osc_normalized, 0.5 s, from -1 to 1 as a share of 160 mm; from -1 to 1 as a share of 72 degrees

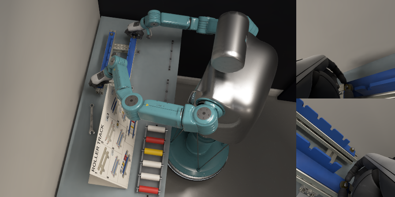R 593 -215 857, -1 -1 -100, 99 14 -1, 9, tips 18 30 106, 18 64 108, 6 44 69. L 613 146 862, 0 0 -100, -72 -70 0, 8, tips 18 -30 106, 18 -63 108, 7 -43 70. Base. Camera 110 751 2365, 15 -39 -91, -90 -43 4

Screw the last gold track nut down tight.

[0.006, 0.010, 0.005, 0.003, -0.003, 0.570, 0.83, 0.000, 0.000, 0.000, 0.002, -0.008, 0.000, 0.000, -0.004, 0.019, 0.000, -0.002, 0.000, -0.006, 0.001, 0.009, 0.82, -0.006, 0.001, 0.000, 0.000, 0.000, 0.000, -0.006, -0.002, 0.010, 0.000, 0.000, 0.000]
